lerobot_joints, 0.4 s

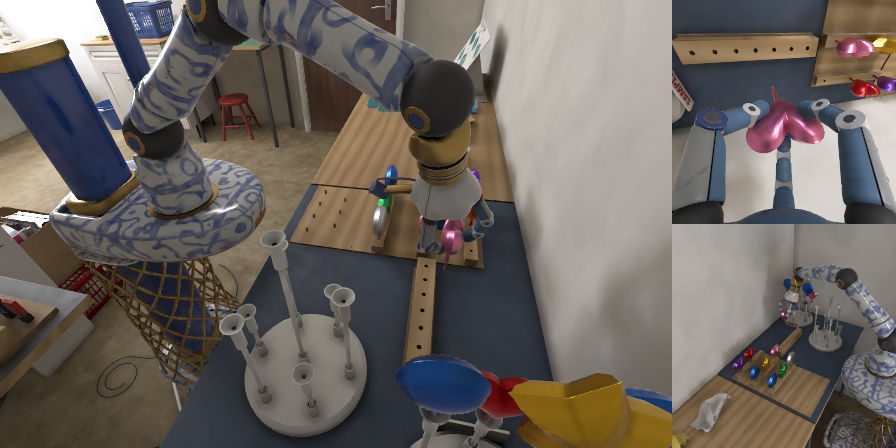R joints 8 44 -17 67 32 68 -91, 652 -107 230, 18 26 -95, 48 82 32, 37, tips 0 -27 146, 22 13 146, -24 14 147. Torso joints 573. Base. Camera 601 -533 600, -23 73 -64, 97 24 -7
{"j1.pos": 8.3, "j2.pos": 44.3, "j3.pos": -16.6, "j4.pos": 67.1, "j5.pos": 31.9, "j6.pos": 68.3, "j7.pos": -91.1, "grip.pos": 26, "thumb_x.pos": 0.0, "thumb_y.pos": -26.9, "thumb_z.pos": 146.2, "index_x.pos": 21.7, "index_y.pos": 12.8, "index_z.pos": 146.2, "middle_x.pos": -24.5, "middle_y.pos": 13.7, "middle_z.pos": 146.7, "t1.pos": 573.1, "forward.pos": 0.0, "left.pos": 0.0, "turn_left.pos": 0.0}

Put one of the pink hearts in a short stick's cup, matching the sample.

{"j1.pos": 17.9, "j2.pos": 42.1, "j3.pos": -16.9, "j4.pos": 64.3, "j5.pos": 30.8, "j6.pos": 75.4, "j7.pos": -97.4, "grip.pos": 16, "thumb_x.pos": 0.0, "thumb_y.pos": -25.3, "thumb_z.pos": 145.8, "index_x.pos": 20.3, "index_y.pos": 13.6, "index_z.pos": 146.0, "middle_x.pos": -19.8, "middle_y.pos": 10.5, "middle_z.pos": 145.3, "t1.pos": 573.2, "forward.pos": 0.1, "left.pos": 0.1, "turn_left.pos": 0.0}
